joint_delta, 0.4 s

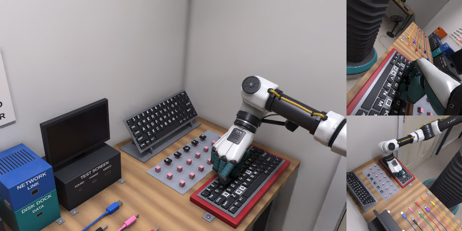R joints 19 40 76 80 -97 -88, 414 -387 822, 1 9 -100, 10 99 9, 12, tips 17 28 106, 17 67 108, 6 44 74, -9 40 66, -22 39 60. Torso joints 377. Base. Camera 202 226 1360, 47 -73 -49, -82 -56 5

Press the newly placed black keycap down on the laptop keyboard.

R476527548529543574500t501500501i500500500m500500500r500501500l500500500 B500500500
